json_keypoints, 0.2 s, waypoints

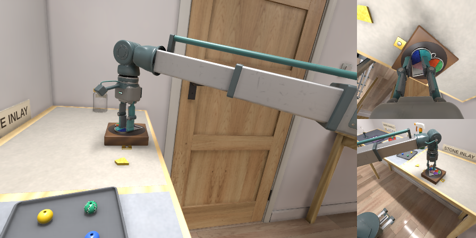R 625 -618 1011, 0 0 -100, 46 -89 0, 26. Base. Camera 751 -7 1227, -44 -85 -28, -90 43 12
{"arm": {"points": [625.4, -618.1, 1131.3, 614.9, -597.6, 1011.3, 636.0, -638.8, 1011.4]}, "base": [0.0, 0.0, 0.000]}

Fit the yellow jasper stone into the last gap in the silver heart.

{"arm": {"points": [626.9, -613.2, 1139.9, 614.9, -588.1, 1019.8, 639.0, -638.7, 1019.9]}, "base": [-0.1, 0.0, 0.000]}
